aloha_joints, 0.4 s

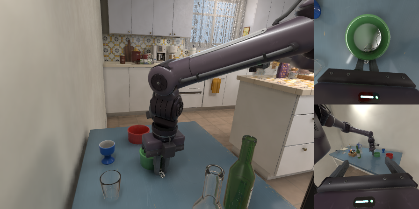R joints -37 46 18 143 -52 27 -141, 285 -66 294, 16 98 -11, 99 -16 -4, 110. L joints 42 70 -62 76 -64 -7 -128, 445 477 13, 7 -5 -100, -61 -80 0, 14. Torso joints 784. Camera 248 856 354, 47 -83 -31, -86 -50 3
[0.727, 1.217, -1.080, 1.327, -1.124, -0.128, -2.227, 0.13, -0.654, 0.802, 0.309, 2.489, -0.908, 0.466, -2.458, 1.00, 0.784]

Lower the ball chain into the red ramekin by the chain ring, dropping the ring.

[0.733, 1.238, -1.072, 1.350, -1.143, -0.121, -2.217, 0.10, -0.655, 0.802, 0.310, 2.489, -0.908, 0.466, -2.458, 1.00, 0.784]
